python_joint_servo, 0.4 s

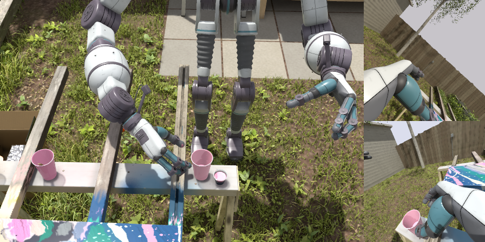R joints 43 37 -29 85 86 -48 6, 730 -166 805, -16 73 -67, 98 21 0, 69, tips 22 13 154, 30 103 155, 6 103 154. L joints 27 16 -4 113 22 -31 75, 777 175 1036, 64 -75 -17, -77 -62 -14, 119, tips 21 13 152, 30 -130 154, 6 -130 154. Torso joints 503. Camera 1498 -125 1747, -69 -4 -72, -5 100 0
right.servo_j([0.742, 0.650, -0.503, 1.482, 1.509, -0.842, 0.109])
right.gripper.move(0.069)
right.move_thumb(0.022, 0.013, 0.154)
right.move_index(0.030, 0.103, 0.155)
right.move_middle(0.006, 0.103, 0.154)
left.servo_j([0.479, 0.283, -0.076, 1.968, 0.377, -0.547, 1.315])
left.gripper.move(0.119)
left.move_thumb(0.021, 0.013, 0.152)
left.move_index(0.030, -0.130, 0.154)
left.move_middle(0.006, -0.130, 0.154)
torso.move(0.503)

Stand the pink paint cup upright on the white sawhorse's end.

right.servo_j([0.776, 0.709, -0.484, 1.510, 1.556, -0.890, 0.135])
